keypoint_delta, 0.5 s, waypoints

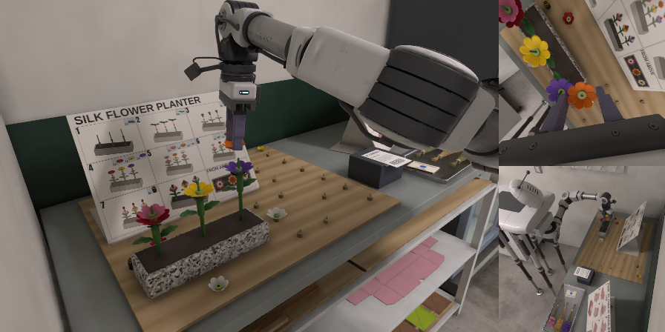R -39 215 631, -10 99 -3, -28 0 96, 46. Base. Camera 443, -1 40 92, 100 4 0

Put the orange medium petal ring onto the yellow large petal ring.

R441502411498500503500500495 B500500500
